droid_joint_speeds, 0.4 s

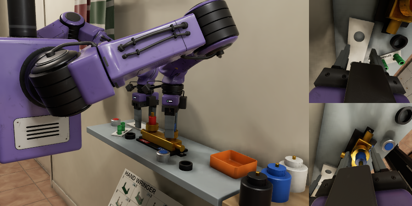R joints 115 24 63 103 -46 -84 140, 463 -53 65, 0 -1 -100, -72 -70 0, 53. L joints 123 32 44 102 -45 -71 -15, 503 164 30, 0 0 -100, -100 -7 0, 55. Torso joints 692. Base. Camera -95 -771 347, 55 81 -21, 83 -56 3

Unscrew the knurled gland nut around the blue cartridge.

[-0.34, 0.12, 0.38, 0.01, -0.16, -0.35, -1.85, 0.66, 0.00, 0.00, 0.00, 0.00, -0.01, 0.01, 0.00, 0.41, 0.002, 0.000, 0.000, 0.000]
